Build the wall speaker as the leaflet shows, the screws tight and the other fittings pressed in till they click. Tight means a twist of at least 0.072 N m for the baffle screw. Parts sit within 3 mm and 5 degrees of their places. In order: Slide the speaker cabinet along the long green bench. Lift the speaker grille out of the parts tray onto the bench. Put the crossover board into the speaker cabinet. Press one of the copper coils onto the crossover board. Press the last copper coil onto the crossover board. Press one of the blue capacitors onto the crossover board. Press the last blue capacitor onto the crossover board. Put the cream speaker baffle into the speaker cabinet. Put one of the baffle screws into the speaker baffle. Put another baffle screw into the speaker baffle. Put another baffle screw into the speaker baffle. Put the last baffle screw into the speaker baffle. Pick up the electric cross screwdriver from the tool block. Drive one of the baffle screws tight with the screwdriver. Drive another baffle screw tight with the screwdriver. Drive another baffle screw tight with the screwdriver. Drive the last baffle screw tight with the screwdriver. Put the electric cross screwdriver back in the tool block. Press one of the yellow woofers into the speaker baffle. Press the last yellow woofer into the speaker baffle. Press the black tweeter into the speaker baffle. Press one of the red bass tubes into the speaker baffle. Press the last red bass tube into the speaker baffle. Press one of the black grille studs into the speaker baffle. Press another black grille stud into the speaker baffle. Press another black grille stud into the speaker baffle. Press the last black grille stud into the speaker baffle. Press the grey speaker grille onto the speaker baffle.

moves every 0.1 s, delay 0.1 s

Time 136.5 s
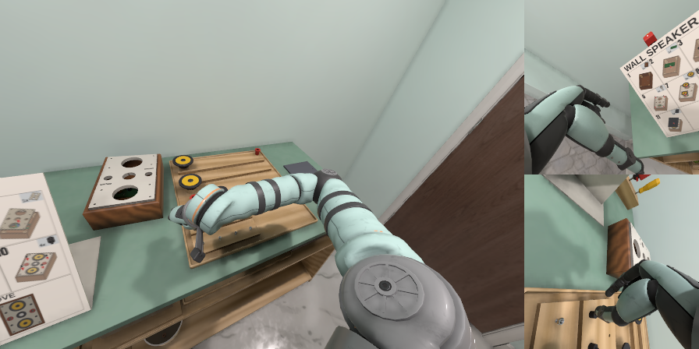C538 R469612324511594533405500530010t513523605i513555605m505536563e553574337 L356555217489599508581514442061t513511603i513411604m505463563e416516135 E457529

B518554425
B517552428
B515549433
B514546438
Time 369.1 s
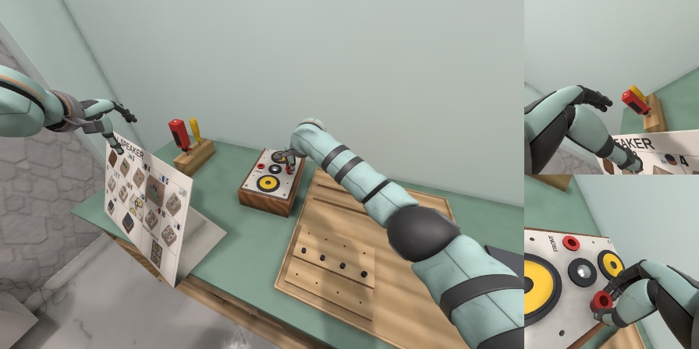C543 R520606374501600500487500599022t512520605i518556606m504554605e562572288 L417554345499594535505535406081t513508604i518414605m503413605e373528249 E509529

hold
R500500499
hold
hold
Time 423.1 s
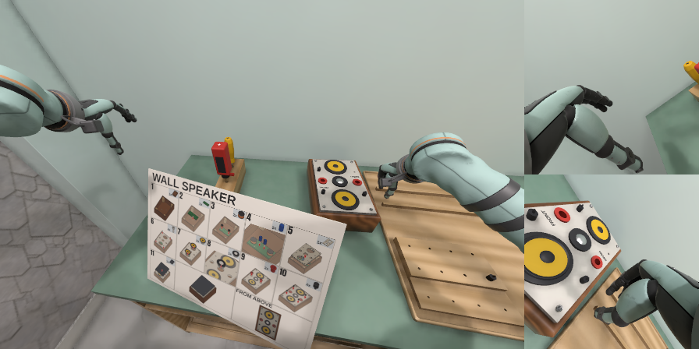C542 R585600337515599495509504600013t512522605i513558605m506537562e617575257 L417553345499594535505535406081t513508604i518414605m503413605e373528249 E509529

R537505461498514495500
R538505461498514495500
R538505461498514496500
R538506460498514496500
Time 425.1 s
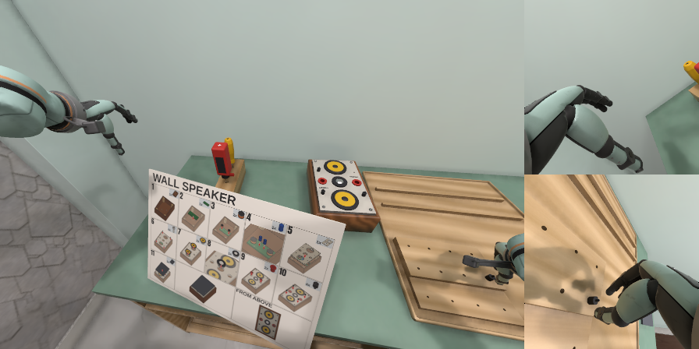C542 R631619291527594479562500578013t512522605i513558605m506537562e635557215 L417554345498594535505535406081t513508604i518414605m503413605e373528249 E509529

R500509499
R500505499
R500501499
hold
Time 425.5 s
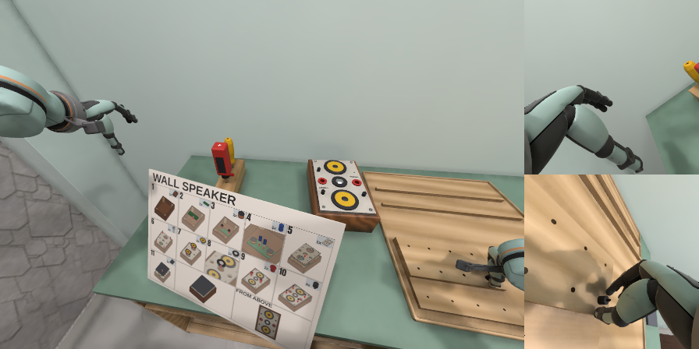C542 R631623291527594479562500578013t512522605i513558605m506537562e634560215 L417554345498594535505535406081t513508604i518414605m503413605e373528249 E509529

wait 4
R499498499
hold
hold
R500499500t500503500i499498500
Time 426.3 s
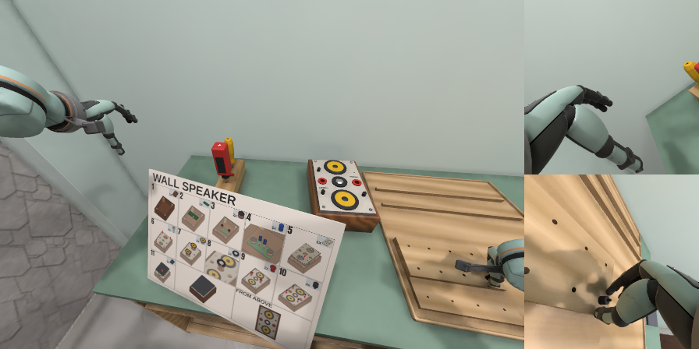C542 R630623291527594479562500579013t512522605i513558605m506537562e634560216 L417554345498594535505535406081t513508604i518414605m503413605e373528249 E509529

R501499500t500506500i500495500
R501499499t500506500i500495500
Rt500506500i500494500
Rt500505500i500494500
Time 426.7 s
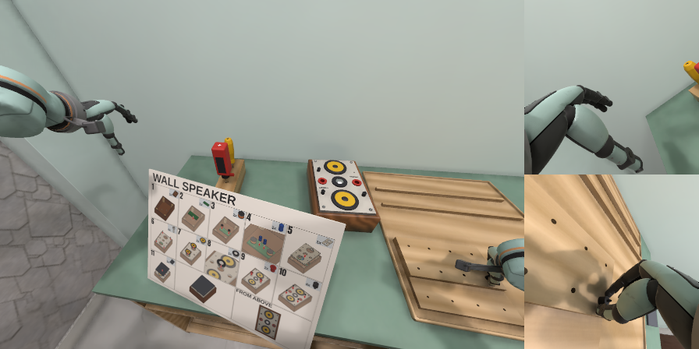C542 R631623291527594479562500578006t513527605i513553606m506537562e634561216 L417554345498594535505535406081t513508604i518414605m503413605e373528249 E509529

Rt500505500i501494500
Rt500503499i500497499
Rt501506498i501494498m500500498
R500498499m500500497
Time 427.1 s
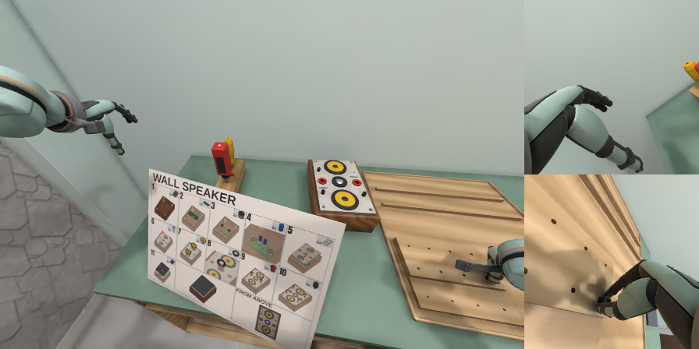C542 R631623291527594479562500579002t512529605i513550606m506537562e634561216 L417554345498594535505535406081t513508604i518414605m503413605e373528249 E509529

R500494499t501508498i501493498
R500490499m500500497
R500486499
R500484499
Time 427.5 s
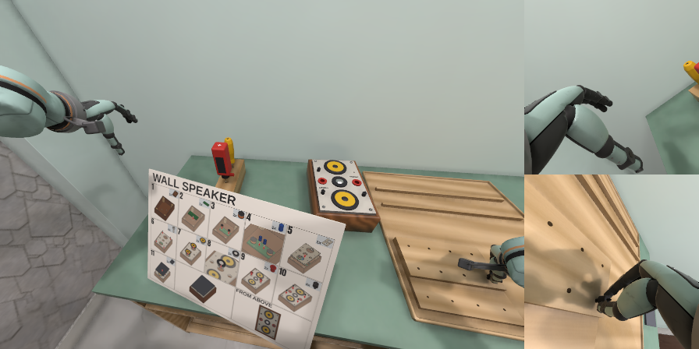C542 R631621291527594479562500579001t513530605i513550606m506537558e634559215 L417554345498594535505535406081t513508604i518414605m503413605e373528249 E509529

R499489499m500500498
hold
R500498499
hold
R499497500
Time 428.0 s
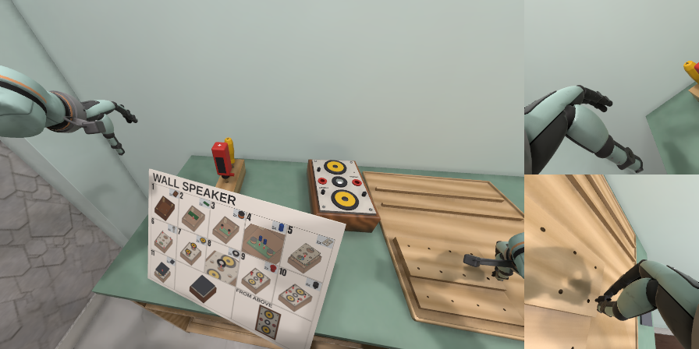C542 R631617291527594479562500579001t513530605i513550606m506537556e635556215 L417554345498594535505535406081t513508604i518414605m503413605e373528249 E509529

R496490505501499500500
R491483512501496500500
R484481524500493500500
R477483534500491500500
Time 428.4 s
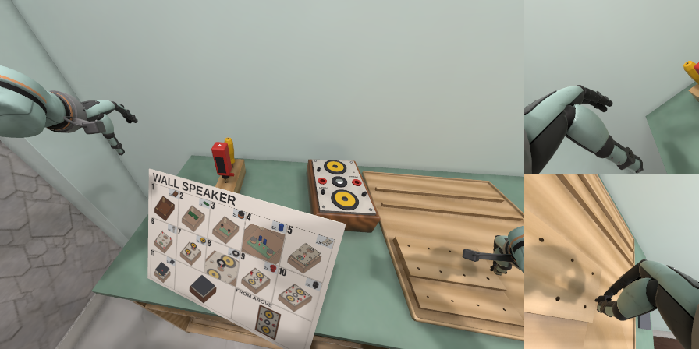C542 R629614294527594480560499580001t513530605i513550606m506537556e634556217 L417554345498594535505535406081t513508604i518414605m503413605e373528249 E509529

R473487539500489500500
R473489541500488500500
R472490542500488500500
R472490541501488500500
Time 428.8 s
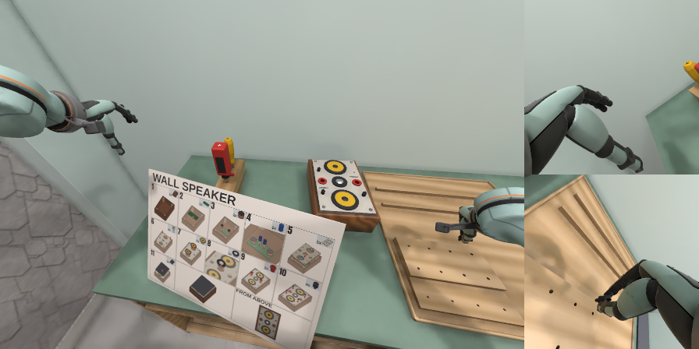C542 R618608311530594484546500589001t513530605i513550606m506537556e631567232 L417554345498594535505535406081t513508604i518414605m503413605e373528249 E509529

R472490541501488500500
R472491541501488500500
R473491541501488500500
R473491541501488500500
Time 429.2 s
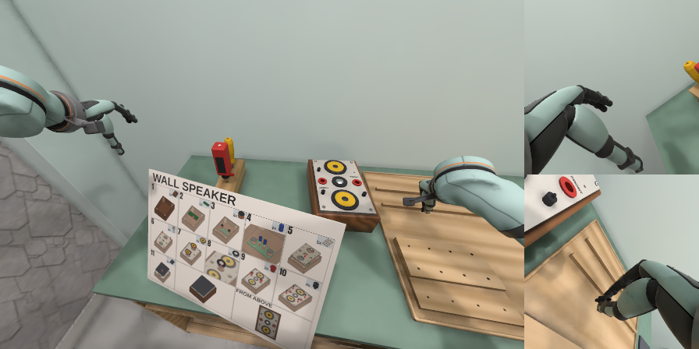C542 R605604330532594489529501596001t513530605i513550606m506537556e623574249 L417554345498594535505535406081t513508604i518414605m503413605e373528249 E509529

R472491541501488500500
R473490541501488500500
R474490541501488500500
R473492541501488501500
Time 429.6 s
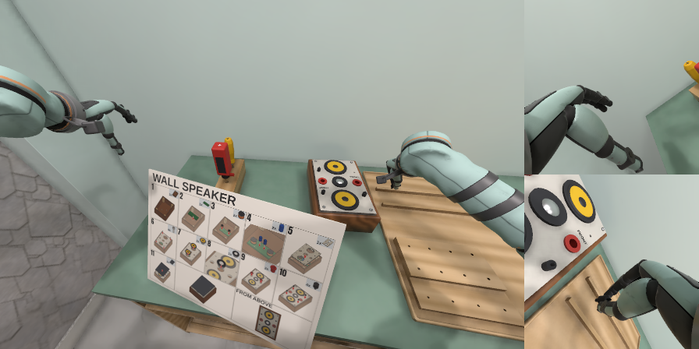C542 R592600349534594495511501599001t513530605i513550606m506537556e611574265 L417554345498594535505535406081t513508604i518414605m503413605e373528249 E509529

R474494540501489501500
R476497538501489500500
R482504529501491500500
R489510518502495500500
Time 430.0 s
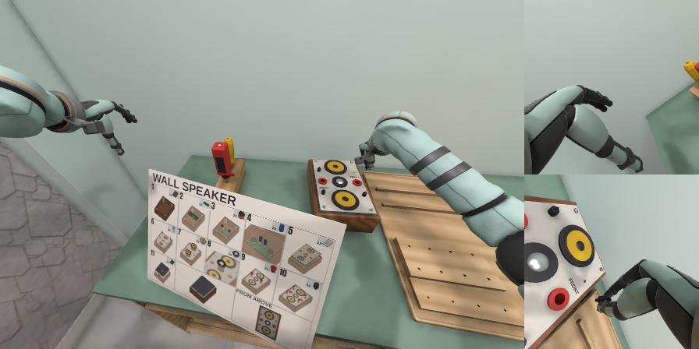C542 R580598368534594501494502600001t513530605i513550606m506537556e596571277 L417554345498594535505535406081t513508604i518414605m503413605e373528249 E509529

R496508508502498500500
hold
R501500498
hold
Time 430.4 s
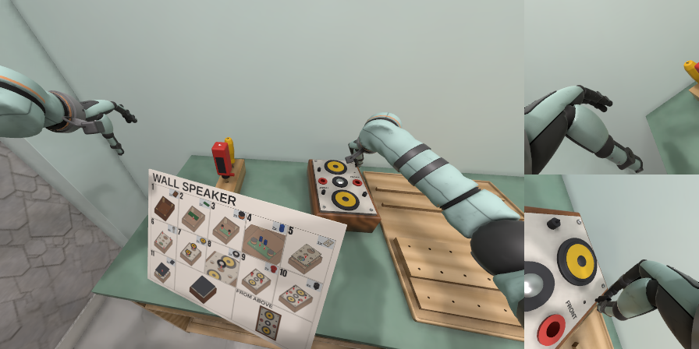C542 R577601373534594503489500599001t513530605i513550606m506537556e592571280 L417554345498594535505535406081t513508604i518414605m503413605e373528248 E509529

hold
hold
hold
R502499498
hold
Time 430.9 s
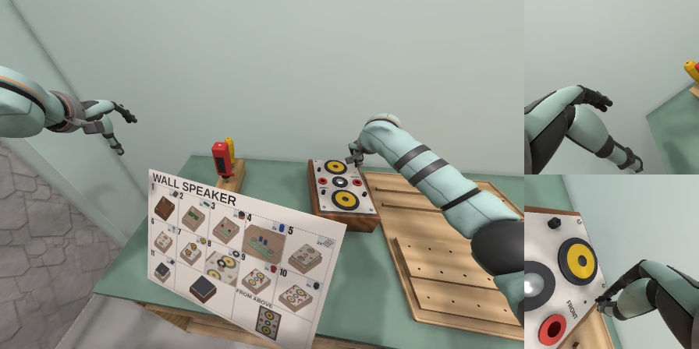C542 R577602373534594504489500599001t513530605i513550606m506537556e592571280 L417554345499594535505535406081t513508604i518414605m503413605e373528249 E509529

hold
hold
R500504498501499499500
R500509497502499498500
R501509498
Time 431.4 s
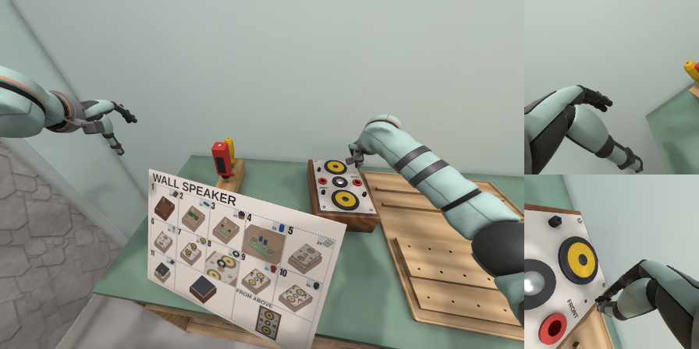C542 R577603373535594504488500599001t513530605i513550606m506537556e592572280 L417554345499594535505535406081t513508604i518414605m503413605e373528249 E509529

R501507498
hold
hold
hold
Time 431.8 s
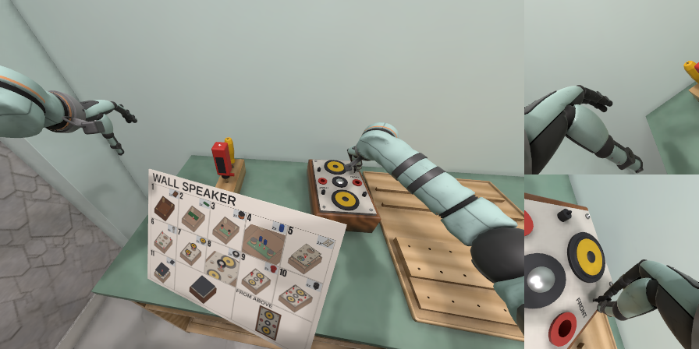C542 R577606372536593505488499599001t513530605i513550606m506537556e592574279 L417554345499594535505535406081t513508604i518414605m503413605e373528249 E509529

R501499499
hold
R501500499
R500502499501500499500
R500504498
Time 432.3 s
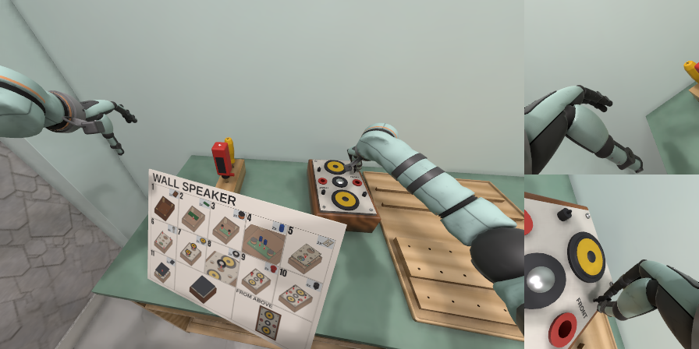C542 R577607373536593506488498599001t513530605i513550606m506537556e592574279 L417554345499594535505535406081t513508604i518414605m503413605e373528249 E509529

R501504498
hold
hold
hold
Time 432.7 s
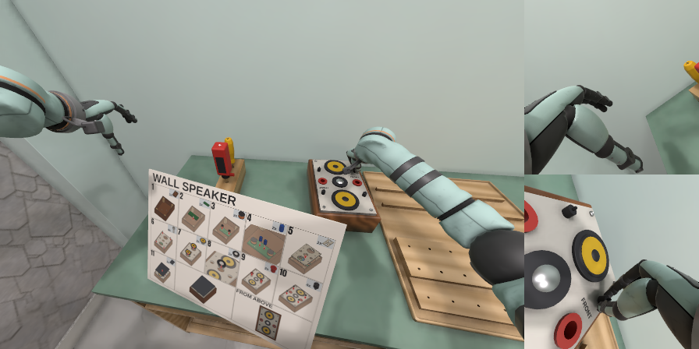C542 R577608373537593506488498599001t513530605i513550606m506537556e592575278 L417554345499594535505535406081t513508604i518414605m503413605e373528249 E509529

Rt500503499i501496499
Rt499500500i500499500
Rt500499500i500501500
Rt500499500i499502500
Rt501498500i500502500
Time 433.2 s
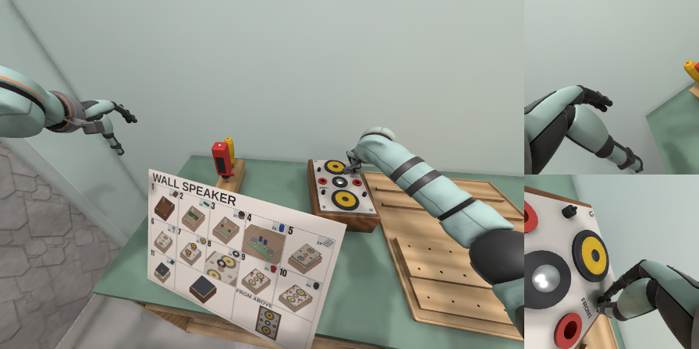C542 R577608373537593506488498599003t512529605i513551606m506537556e592575278 L417554345499594535505535406081t513508604i518414605m503413605e373528249 E509529

Rt501497500i500503500
Rt500494500i500505500m500500502
Ri500503499m500501503
Rt500497499
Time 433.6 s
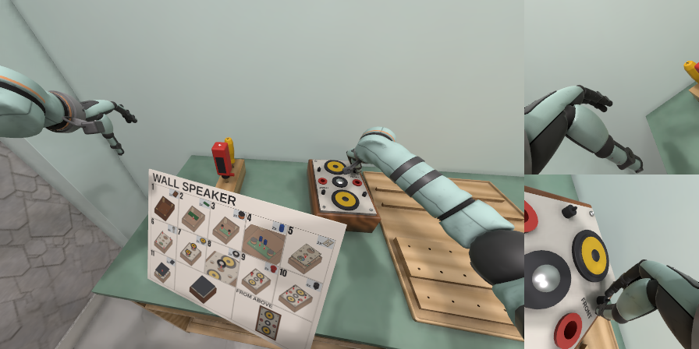C542 R577608373537593506488498599009t513524605i513555606m506537557e592575278 L417554345499594535505535406081t513508604i518414605m503413605e373528249 E509529

Rm500500502
Rm499500502
hold
R501498499499500504500m500500502
R502495499499500510500
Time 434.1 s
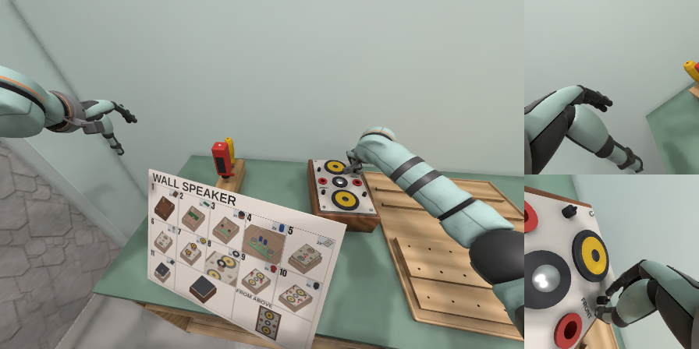C542 R577608373536593506488498599012t513523604i513556605m505538560e592575278 L417554345499594535505535406081t513508604i518414605m503413605e373528249 E509529

R503494499498500515500
R503494499498500516500m500499501
R503494499498499516500
R503494499498499516500
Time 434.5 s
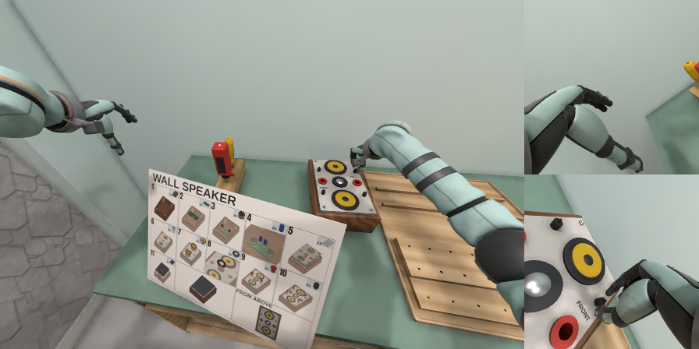C542 R577607373515599503488499599011t513523604i513556605m505537562e594574278 L417554345499594535505535406081t513508604i518414605m503413605e373528249 E509529

R502495499499500513500
hold
R501498499
hold
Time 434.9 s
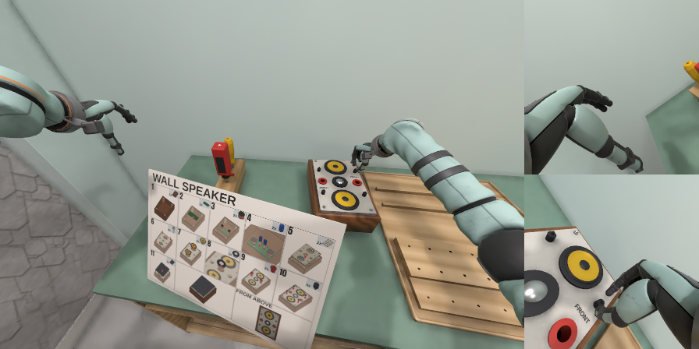C542 R578606373500600501488499599011t513523604i513556605m505536562e594573278 L417554345498594535505535406081t513508604i518414605m503413605e373528249 E509529

hold
Rt500504500i500496500
hold
Ri500496500
Rt500503500i500496500
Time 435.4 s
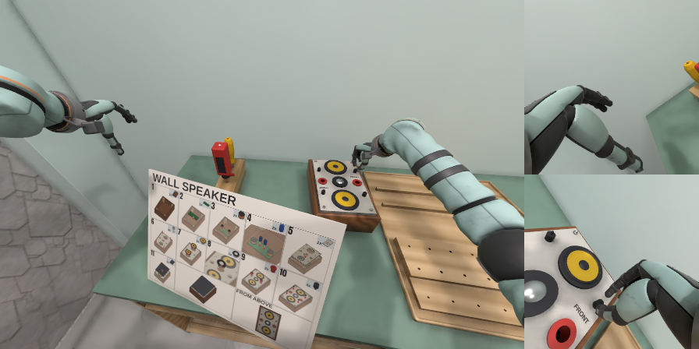C542 R578606373500600501488499599006t513526604i513553605m505536562e594573278 L417554345498594535505535406081t513508604i518414605m503413605e373528249 E509529

Rt499503500i500496500
Rt500503500i501496500
Rt500503500i501496500
Rt500503500i500496500
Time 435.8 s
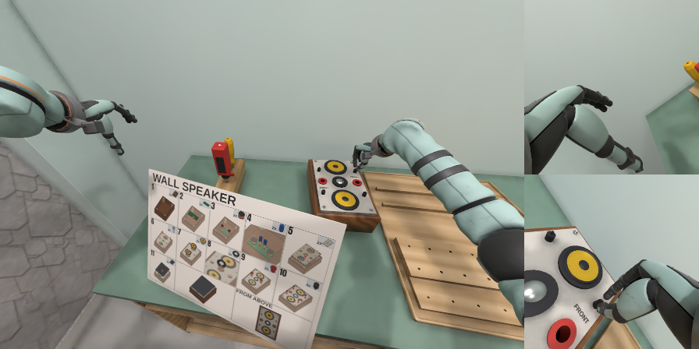C542 R578606373500600501488499599001t513529604i514548605m505536562e594573278 L417554345499594535505535406081t513508604i518414605m503413605e373528249 E509529

Rt500503500i500496500
Rt500504501i500495500
Rt500504500
Rt500505500i500499500
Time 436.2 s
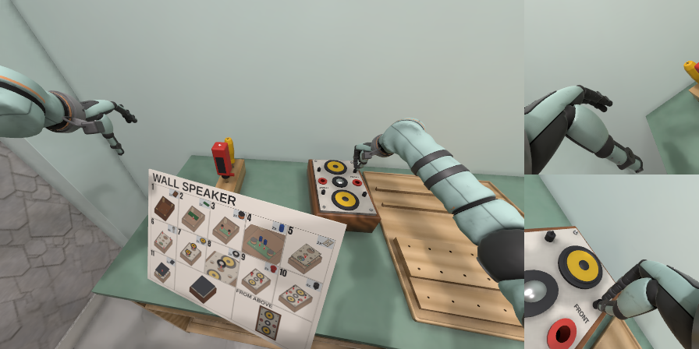C542 R578606373500600501488499599000t513532605i514544606m505536562e594573278 L417554345499594535505535406081t513508604i518414605m503413605e373528249 E509529

Rt500505498i501494498
Rt501506497i502492497m500500498
Rt501507498i502490497
Rt501507498i501493498m500500497
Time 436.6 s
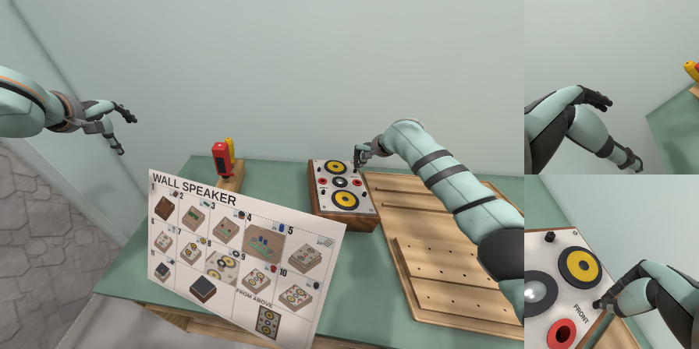C542 R578605373500600501488499599000t513535604i515541605m505536561e594573278 L417554345499594535505535406081t513508604i518414605m503413605e373528249 E509529

hold
Rm500500498
R501502498t501509497i501492497
R501505498
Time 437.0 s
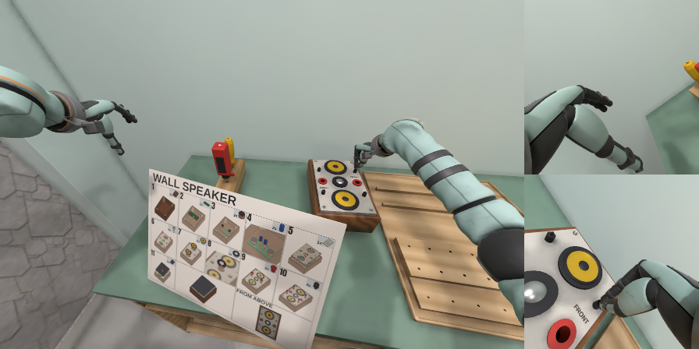C542 R578605373500600501488499599000t512535604i515540605m505536558e594573278 L417554345499594535505535406081t513508604i518414605m503413605e373528249 E509529

R501508498499500500500
R501511499t503510497i501493497
R502513499i501492497m500500499
R503514499t504513496i501492496
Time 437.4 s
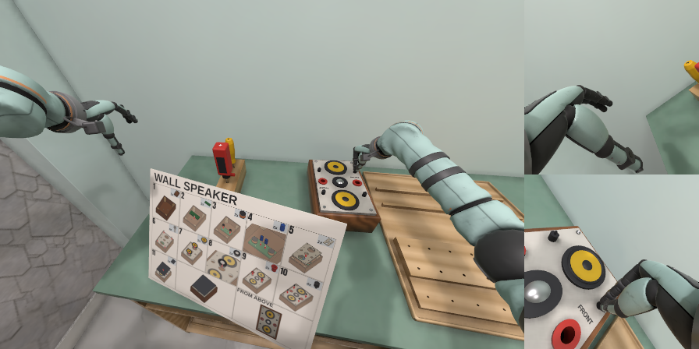C542 R577607374500600501488499599000t509533605i515538604m505536558e594574279 L418554345499594535505535406081t513508604i518414605m503413605e374528250 E509529

R504515499t505515495i502492496m500500498
Rt505516495i502491496
Rt505517494i502490495m500501498
Rt505518494i502489495
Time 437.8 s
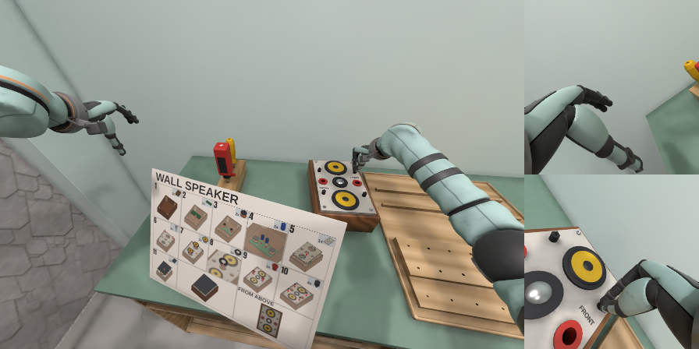C542 R578608375500600502488498599000t509533605i515537604m505537556e594575280 L418554346499594535505535406081t513508604i518414605m503413605e374529251 E509529

Rt506519493i503488494m500501498
R505509499t505514496i501493497m500500499 L507495501t500502499i500497499m500497500
R505499499t504491502i498516504m500499503 L514489500498501499500
R501485495499501501500t504465501i496542503m500499506 L525489499497502498500
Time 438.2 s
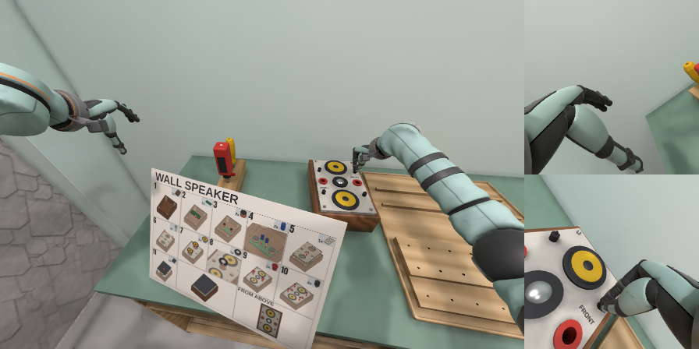C542 R578607374500600501488499599000t509533605i515537604m505537554e594574279 L419553346499594534505534406081t513509603i518412604m503412605e374529252 E509529

R495468489500502502500t503456498i496548501m500499507 L537494496496504497500t500501500
R486461480501503503500i500543495m500500505 L544499493495504497500
R477464472501505505500i502520495m500500502e515494493 L545504493494504496500
R473468469500506506500i501509497 L545507494494505496500
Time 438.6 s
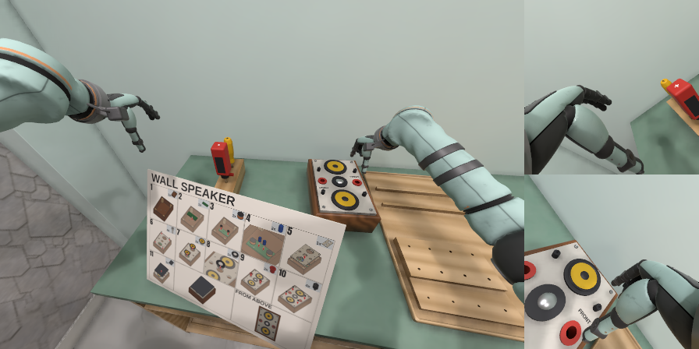C543 R572595367497600501492498600054t512493604i512584605m505536562e597572276 L435552343505596527501527404081t513511603i518411604m503410605e375532260 E509529

R472471469499506506500 L547509496494505496500
R472473469499505506500i500503499 L548509497494504496500
R472473469499505507500 L547509496494504496500
R472472468499506507500 L547508495494505495500
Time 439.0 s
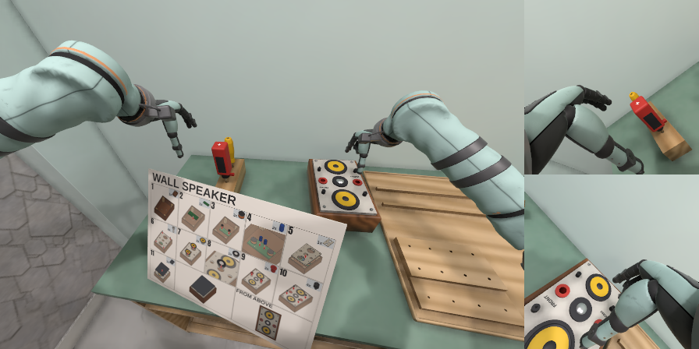C543 R560583353488599502501498600060t512489603i513587605m505536562e604569273 L456556342512598517496518402081t513511603i518411604m503410605e384537276 E509529

R472472468500506506500 L547509495494505495500
R472474468500506506500 L546509495495505496500
R472476468499506507500 L546509496495504496500
R475484472499505506500 L545511496494504496500
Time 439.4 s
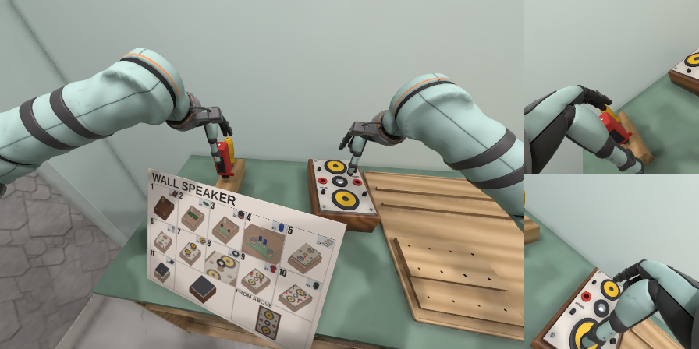C543 R547572340479598504511498599060t512489603i513588604m505536562e606563272 L477561340519598507490509401081t513511603i518411604m503410605e396540289 E509529

R482496479499503504500 L544513496494504496500
R488502487499502503500 L536516496496504496500
R495501494 L523517497498503497500
L511513498499501498500
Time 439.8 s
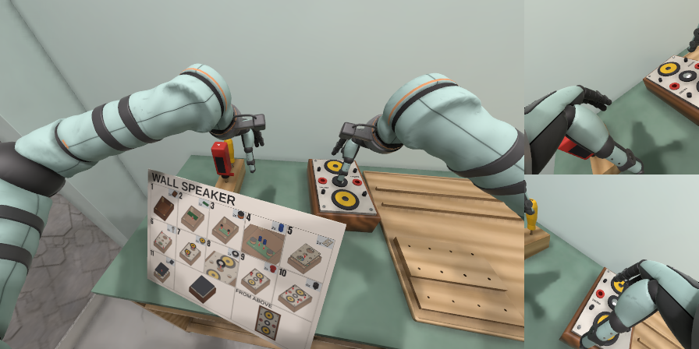C543 R540570332474597504516500599060t512489603i513588604m505536562e606560272 L495568339525597498484502401081t513511603i518411604m503410605e409543298 E509529

L504505498
L500500498500500500500
hold
hold
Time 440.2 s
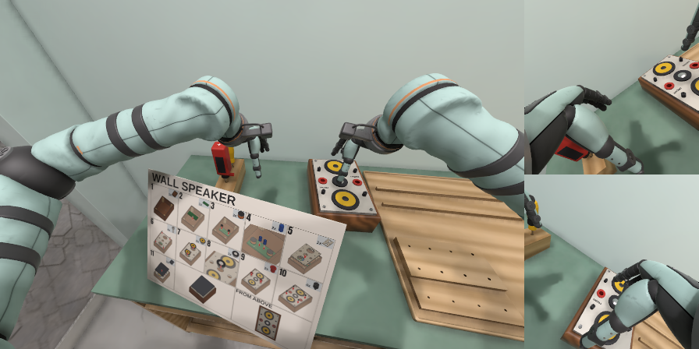C543 R540570332474596504516500599060t512489603i513588604m505536562e606560272 L497570338526597497484502401081t513511603i518411604m503410605e411546299 E509529

hold
L499498500
R499499499
hold
R499498499 L499499499
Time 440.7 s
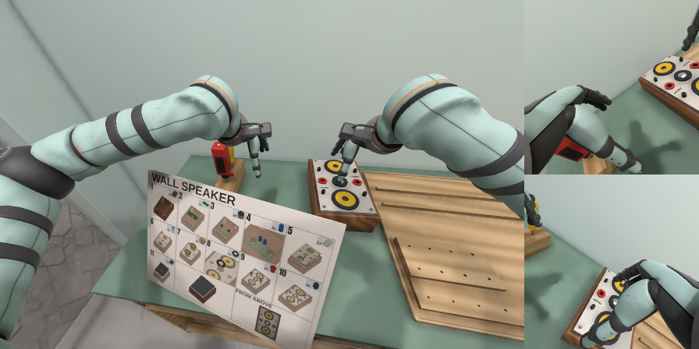C543 R540570332474596504516500599060t512489603i513588604m505536562e606560272 L497570339526597497484502401081t513511603i518411604m503410605e411546299 E509529

hold
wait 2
B500497500
B500491500
B500484500
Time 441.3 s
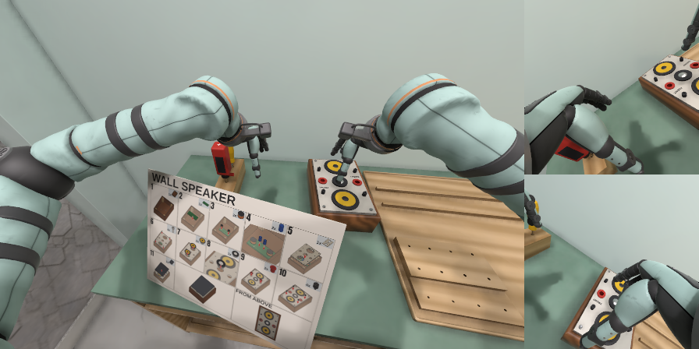C543 R540570332474597504516500599060t512489603i513588604m505536562e607560272 L497570339526597497484502401081t513511603i518411604m503410605e411546299 E509529

B500476500
B500469500
B500464500
B500458500
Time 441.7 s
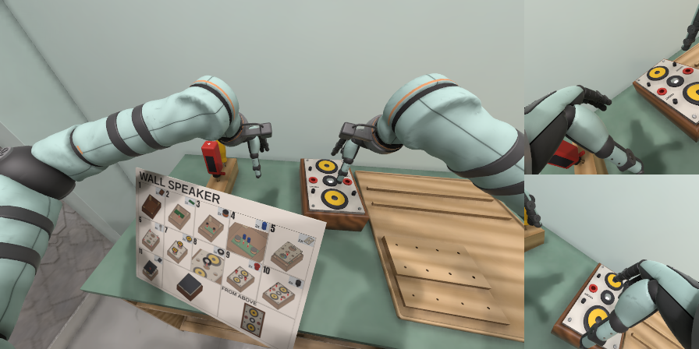C543 R540570332474597504516500599060t512489603i513588604m505536562e607560272 L497570339526597497484502401081t513511603i518411604m503410605e412546299 E509529

B500452500
B500447500
B500443500
B500440500
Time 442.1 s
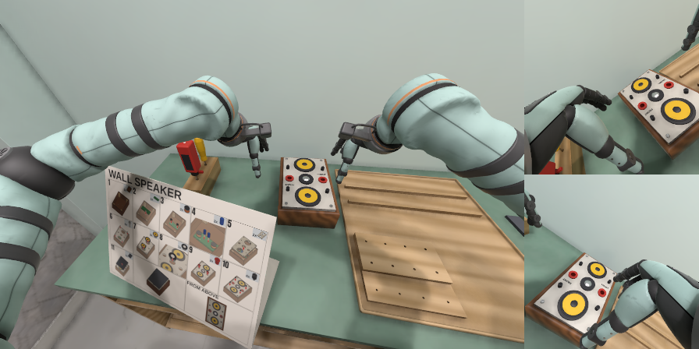C543 R540570332474597504516500599060t512489603i513588604m505536562e607560272 L497571339526597497484502401081t513511603i518411604m503410605e411546299 E509529

B501436500
B501433500
B500431501
B500430500
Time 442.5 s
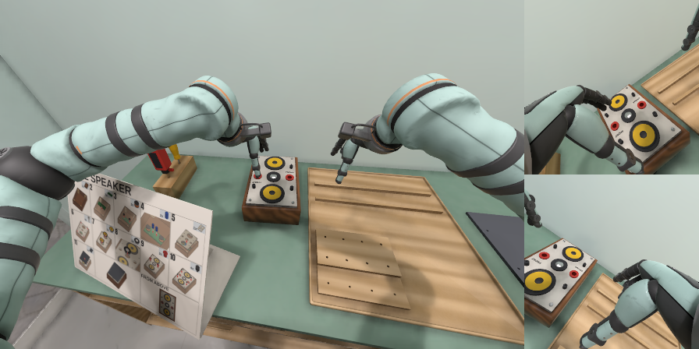C543 R540570332474597504516500599060t512489603i513588604m505536562e607560273 L497570339526597497484502401081t513511603i518411604m503410605e411546299 E509529

B500430500
B500430500
B500431500
B500433500
